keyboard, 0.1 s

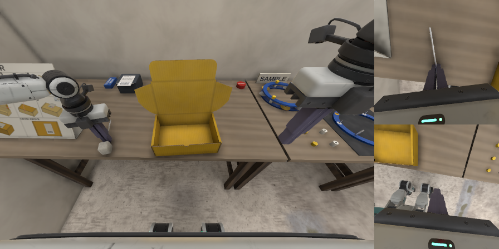R 246 255 178, 0 100 0, 100 0 0, 0. L -339 440 300, -1 100 0, 97 1 25, 4. Base. Head 0 49. Camera 1241, 0 75 66, 100 0 0

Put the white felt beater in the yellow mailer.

R> z3 L> d2 r16 x2
